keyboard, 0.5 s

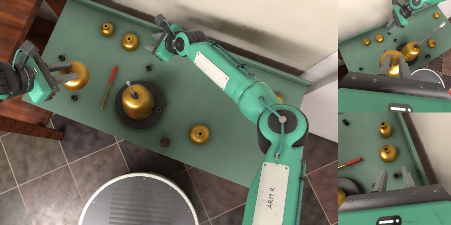R -50 1015 387, -57 77 30, 48 1 88, 36. L -246 770 216, 55 77 34, 53 0 -85, 21. Base. Camera 1081, 1 99 14, 100 -1 0

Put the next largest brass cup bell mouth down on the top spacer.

R> e1 L> d83 r74 s19 e8 x21
